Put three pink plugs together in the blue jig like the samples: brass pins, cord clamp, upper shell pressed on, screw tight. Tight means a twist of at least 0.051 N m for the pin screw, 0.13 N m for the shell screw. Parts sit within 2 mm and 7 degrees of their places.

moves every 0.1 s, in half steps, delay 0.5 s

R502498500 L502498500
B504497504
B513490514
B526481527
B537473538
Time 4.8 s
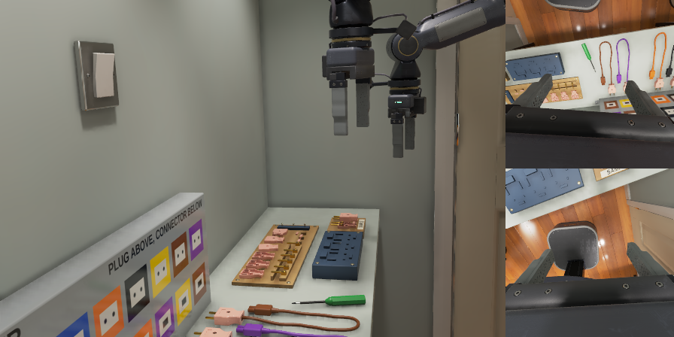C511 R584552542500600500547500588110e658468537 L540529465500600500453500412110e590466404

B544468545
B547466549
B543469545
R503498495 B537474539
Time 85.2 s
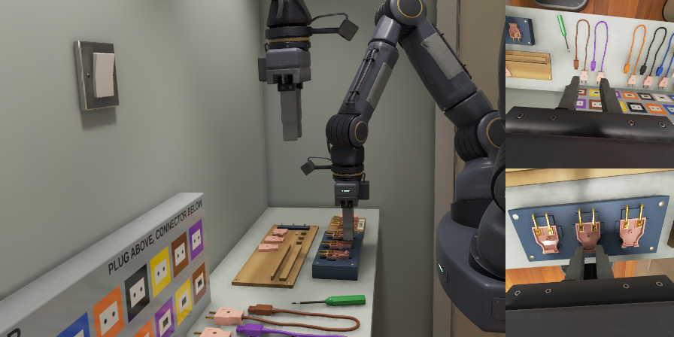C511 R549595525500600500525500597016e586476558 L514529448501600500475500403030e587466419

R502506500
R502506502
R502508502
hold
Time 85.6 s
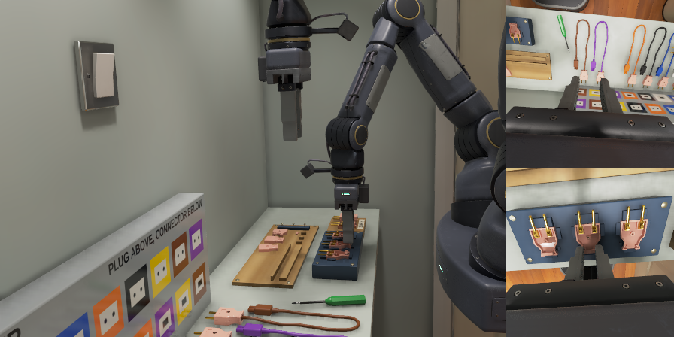C511 R549597525500600500525500597016e585476557 L514529448501600500475500403030e587466419

R500508502
hold
hold
R500504502500500500510
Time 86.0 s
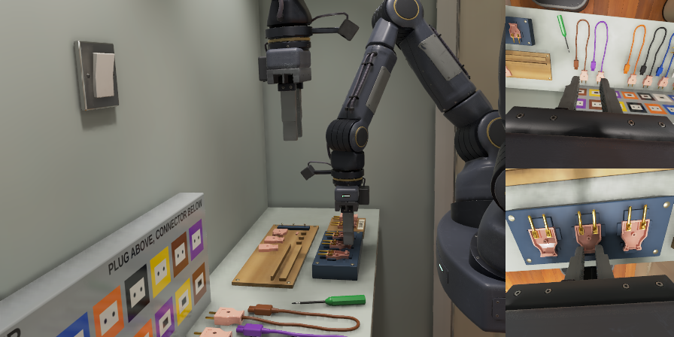C511 R549597525500600500525500597016e584477557 L514529448500600500475500403030e587466419

R500500502500500500506
hold
hold
hold
R504498499
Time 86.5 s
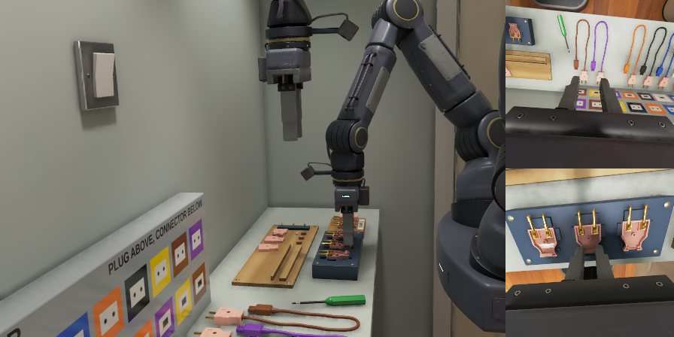C511 R549597525500600500525500597016e584477557 L514529448501600500475500403030e587466419

hold
hold
hold
hold
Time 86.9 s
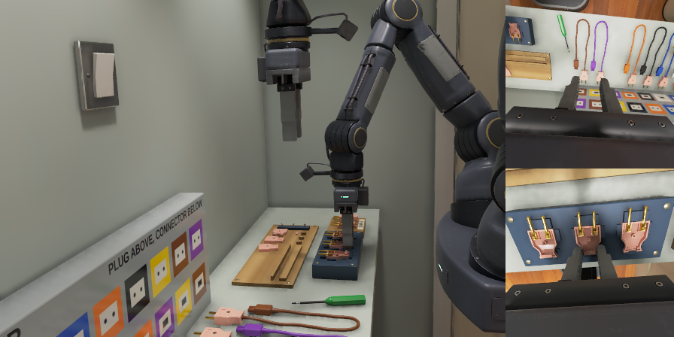C511 R548598525500600500525500597022e584477557 L514529448501600500475500403030e587466419

R499482504
R496468509
R486472530
R473486553500500500503
R460496577
R450498589
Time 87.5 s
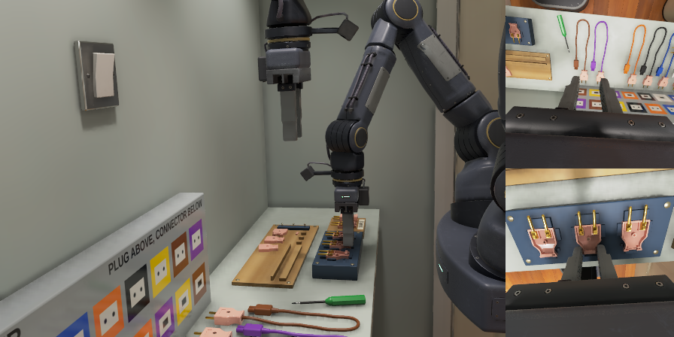C511 R549597525500600500525500597022e585476558 L514529448501600500475500403030e587466419

R448498598
R446500600
R448500598
R448502596
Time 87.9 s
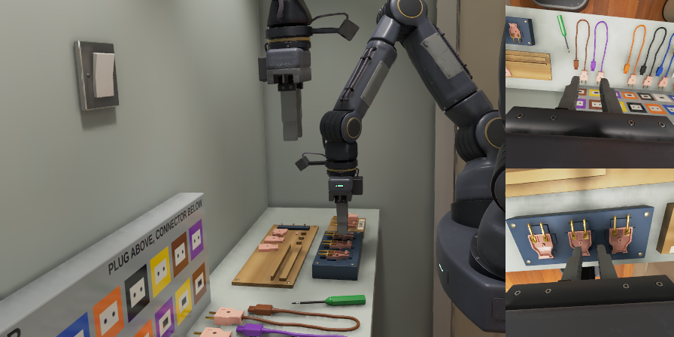C511 R544592533500600500525500597022e588476564 L514529448501600500475500403030e587466419

R458516579500502502500
R468534560
R483542533
R492540512
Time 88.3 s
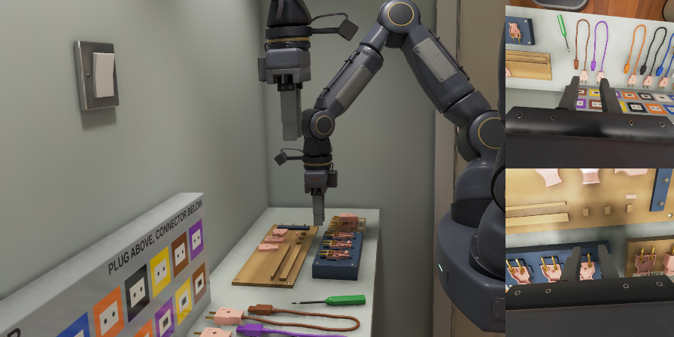C511 R533592554500600500525500597025e587481573 L514529448500600500475500403030e587466419

R500524502
hold
hold
hold
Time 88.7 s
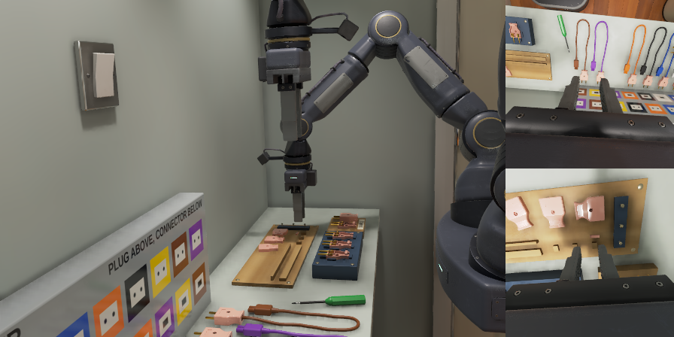C511 R524597569500600499526501597025e582487578 L514529448500600500475500403030e587466419

hold
hold
R502504500502502500500
R502510500502506500500
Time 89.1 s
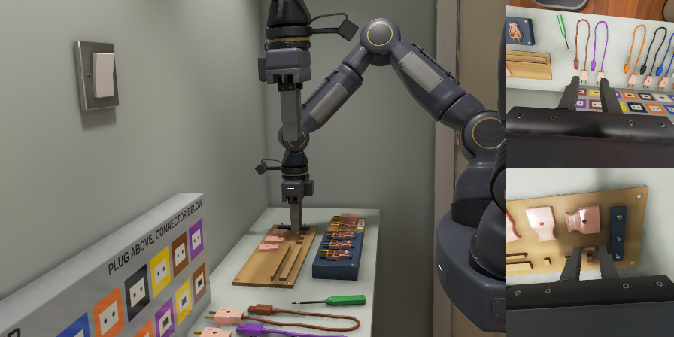C511 R524602570500600500526500597025e580489578 L514529448501600500475500403030e587466419

R504514499500508500500
R504512499
R504508499500504500500
R502502500
hold
R502498500500500500475
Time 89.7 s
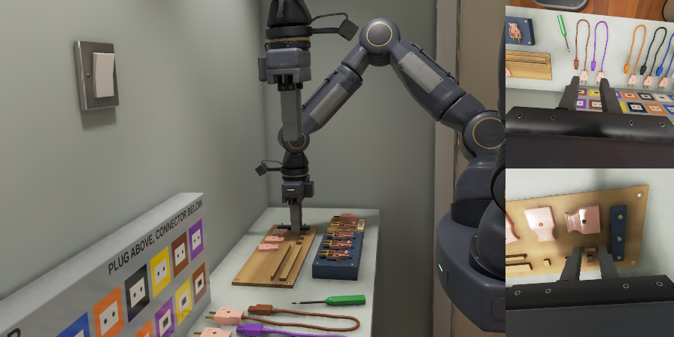C511 R524603570500600501528499596025e579490577 L514529448501600500475500403030e587466419

hold
hold
hold
hold
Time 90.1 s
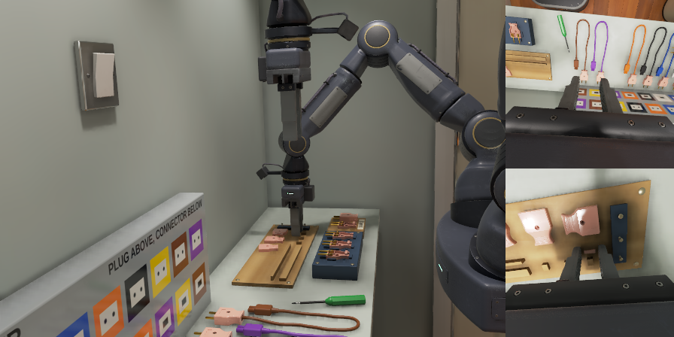C511 R524605570500600500530500595025e579490577 L514529448501600500475500403030e587466419

hold
R502478500e512494508
R503456497
R517442486
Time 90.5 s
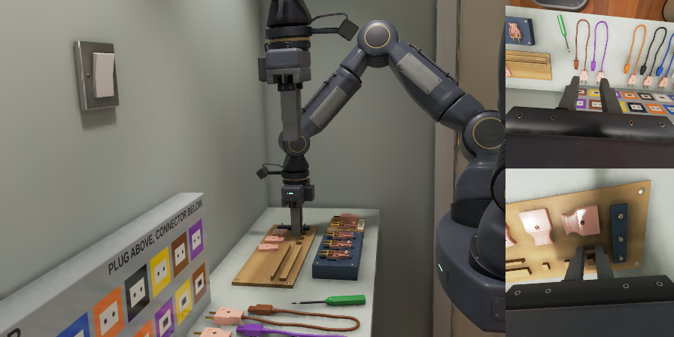C511 R524605570500600500530500595016e579490577 L514529448501600500475500403030e587466419

R532442468500498500500
R554462447500496500500
R572484429500496500500
R583496420500496500500
R581498421500496500500
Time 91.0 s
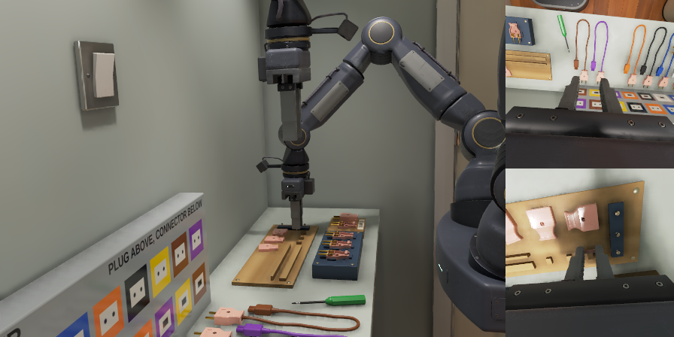C511 R526597569500600500530500595016e583486577 L514529448501600500475500403030e587466419

R576500426500496498500
R562500439498496498500
R544504457
R524510478500498500500
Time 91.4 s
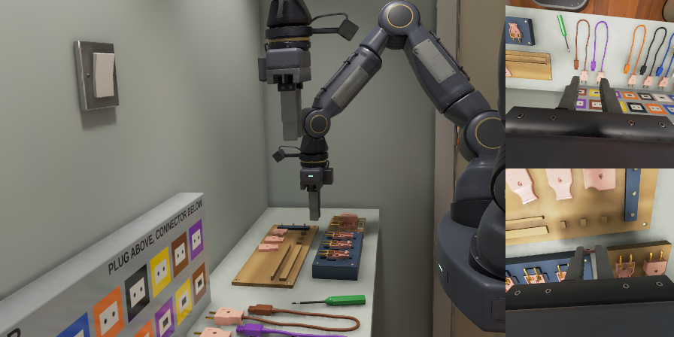C511 R539592555500600501528499596016e591478572 L514529448501600500475500403030e587466419

R510510492
R503506497
hold
hold
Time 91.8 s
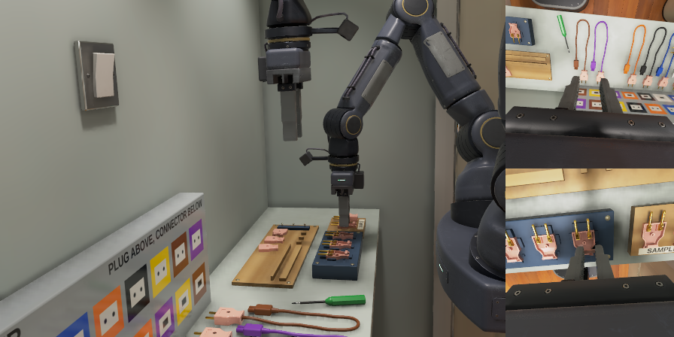C511 R552593542500600500525500597016e595474567 L514529448501600500475500403030e587466419

hold
hold
hold
R502502500
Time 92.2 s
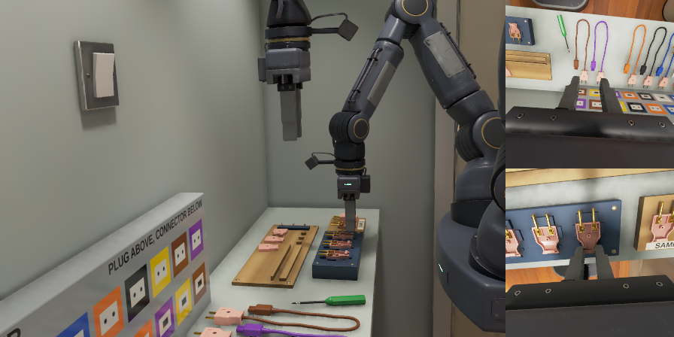C511 R553594541500600501525499597016e594474566 L514529448501600500475500403030e587466419

R502506500
R502508502
R502508502
R502508500
R502506500
R502504500
R502506500
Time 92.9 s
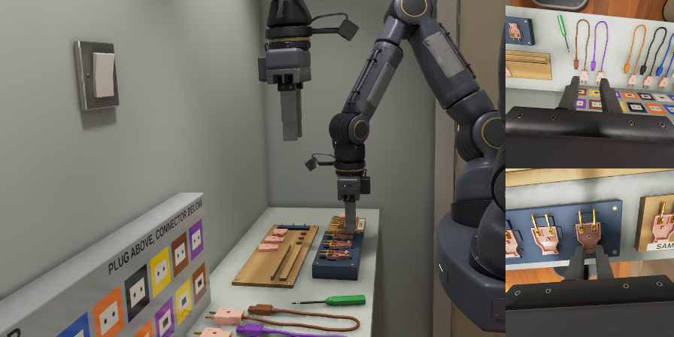C511 R553596541500600501525499597016e593474566 L514529448501600500475500403030e587466419

R502506500
R502508502
R502508502498500500500
hold
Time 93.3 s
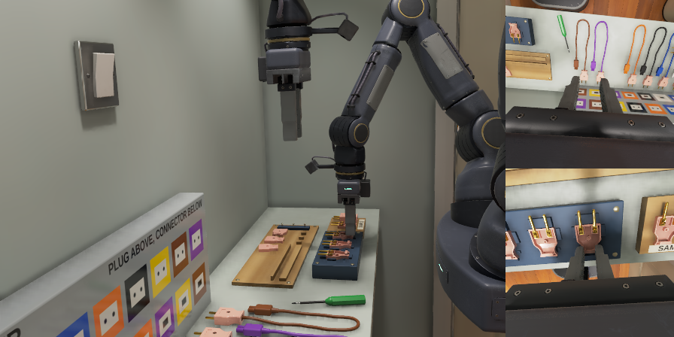C511 R553597541500600501525499597016e591475566 L514529448501600500475500403030e587466419

hold
R502504500500500500510
R502500500500500500506
hold
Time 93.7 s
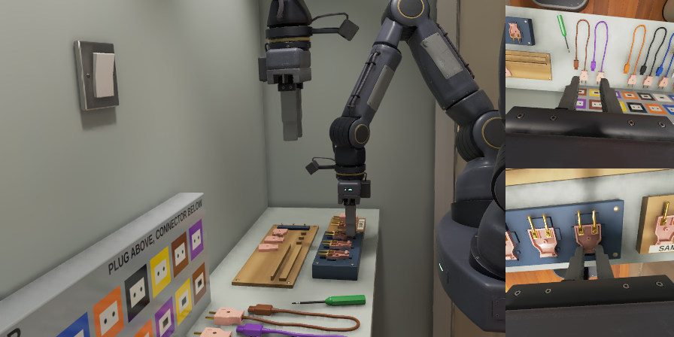C511 R553597541500600500525500597016e591475566 L514529448501600500475500403030e587466419

hold
hold
hold
hold
hold
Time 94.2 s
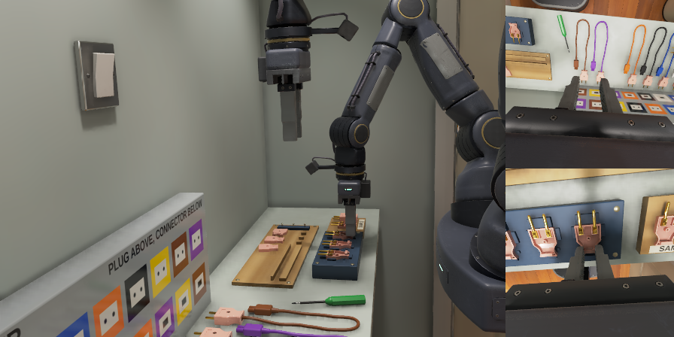C511 R553597541500600500525500597026e591475566 L514529448501600500475500403030e587466419

R498482502500502500500
R493468508500508500500
R478470519500524500500
R462486533500542500521
R446496545500562500500
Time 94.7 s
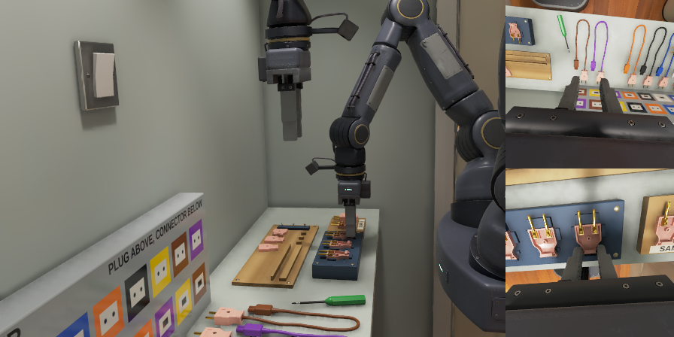C511 R553597541500600500525500597022e591475566 L514529448501600500475500403030e587466419

R436498553500574500500
R435498556500578500500
R435500556500580500500e468520503
R436500553502580502500e467522501
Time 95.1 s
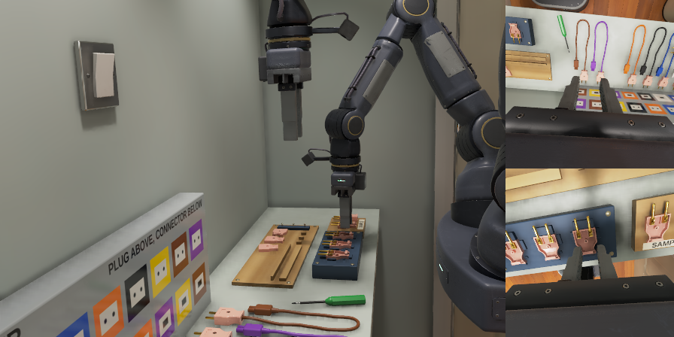C511 R548592545500600500541500591022e594474567 L514529448501600500475500403030e587466419

R435500556502580502500e465524498
R434498554500578502500
R436502553500574500500
R443516549500566500500
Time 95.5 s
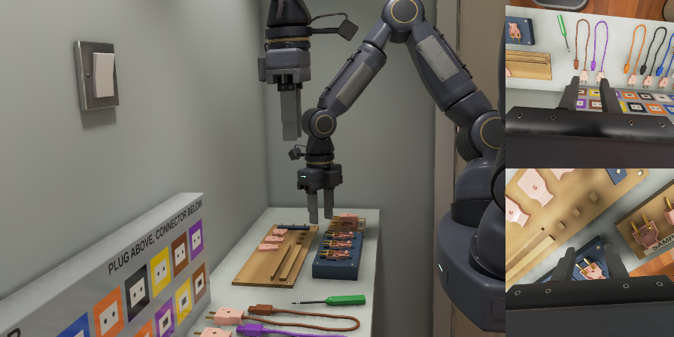C511 R534592556500600499584500555043e588478567 L514529448500600500475500403030e587466419

R457532538500550502500
R474540522500530502500
R490538508500512502500
R500524502
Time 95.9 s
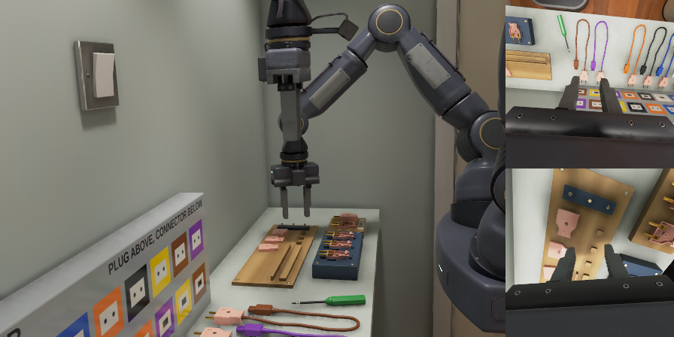C511 R520593568500600500600500500043e580483566 L514529448500600500475500403030e587466419

R502508502
R502500500
hold
hold
